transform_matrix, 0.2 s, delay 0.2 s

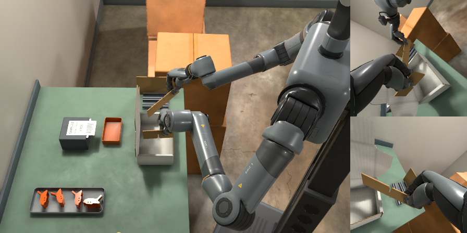R 579 -86 145, 10 18 -98, 96 -29 5, 0, tips 17 39 123, 24 54 124, 6 54 124, -14 42 56. L 488 157 191, 28 14 -95, -46 89 0, 0, tips 16 -40 124, 24 -55 124, 6 -55 125, -14 -43 57. Base. Camera 83 944 1332, 27 -58 -77, -89 -45 3
right matrix: 0.271 0.957 0.102 0.579 0.942 -0.286 0.177 -0.086 0.199 0.048 -0.979 0.145; gripper: 0.000; thumb: 0.017 0.039 0.123; index: 0.024 0.054 0.124; middle: 0.006 0.054 0.124; ring: -0.014 0.042 0.056
left matrix: -0.845 -0.458 0.276 0.488 -0.435 0.889 0.143 0.157 -0.311 0.001 -0.950 0.191; gripper: 0.000; thumb: 0.016 -0.040 0.124; index: 0.024 -0.055 0.124; middle: 0.006 -0.055 0.125; ring: -0.014 -0.043 0.057
base: 0.000 0.000 0.000

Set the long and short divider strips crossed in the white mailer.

right matrix: -0.013 1.000 -0.002 0.588 0.976 0.013 0.218 -0.022 0.218 0.001 -0.976 0.138; thumb: 0.018 0.050 0.120; index: 0.023 0.047 0.122; middle: 0.006 0.050 0.122; ring: -0.013 0.042 0.057
left matrix: -0.845 -0.458 0.276 0.488 -0.436 0.889 0.142 0.157 -0.310 -0.001 -0.951 0.191; thumb: 0.018 -0.053 0.119; index: 0.023 -0.049 0.122; middle: 0.006 -0.049 0.122; ring: -0.013 -0.043 0.057
